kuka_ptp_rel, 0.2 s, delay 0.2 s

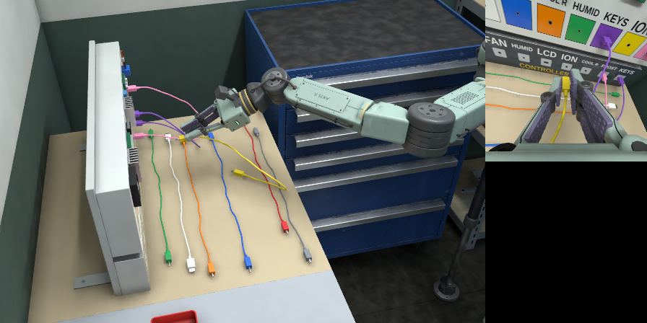R joints -52 98 92 90 139 51 -84, 996 97 145, 88 13 -45, 26 -93 24, 12. Torso joints 597. Base. Camera 814 1185 914, 4 -78 -62, -100 -3 -3

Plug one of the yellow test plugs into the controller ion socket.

PTP_REL {A1 3.34, A2 -2.43, A3 1.78, A4 -6.60, A5 1.02, A6 -3.73, A7 0.98}
GRIP(0.0)
SET_torso({t1 3.5})
